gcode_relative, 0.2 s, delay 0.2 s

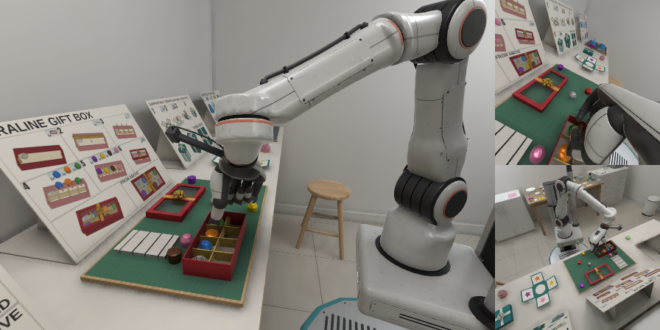R 522 218 48, 20 6 -98, 22 -98 -1, 9, tips 24 44 155, 25 85 157, 9 62 96, -14 58 85, -31 57 78. Base. Camera 280 673 358, 34 -88 -33, -93 -37 3

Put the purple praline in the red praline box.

G91 G1 X0.0 Y0.0 Z0.0 A0.0 B0.0 C0.0 S15.0
M100 (thumb) -0.1 1.0 0.0
M100 (middle) -0.5 -0.7 3.3
M100 (ring) 0.0 0.1 4.3
M100 (little) 0.7 0.1 1.1
